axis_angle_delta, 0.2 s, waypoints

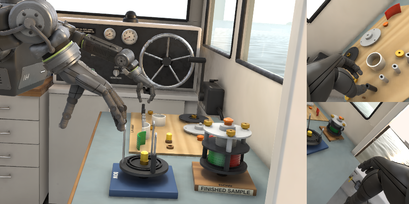R 423 -439 269, 0 0 -100, 94 34 0, 81, tips 13 -10 103, 18 89 104, 3 90 105, -11 90 102, -24 88 86. L 396 509 101, 0 0 -100, -99 -16 0, 22, tips 12 -22 104, 20 -57 106, 5 -56 105, -8 -34 55, -18 -33 50. Base. Camera 596 -1068 467, -10 97 -23, 99 12 7

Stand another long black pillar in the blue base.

right position: 0.0 0.0 0.0
left position: -0.3 0.6 -0.3; rotation: 0.33 0.15 0.93 0.6; gripper: 2.2; thumb: 0.0 0.0 0.0; index: 0.0 0.0 0.0; middle: 0.0 0.0 0.0; ring: 0.0 0.0 0.0; little: 0.0 0.0 -0.1
base: 0.0 0.0 0.0
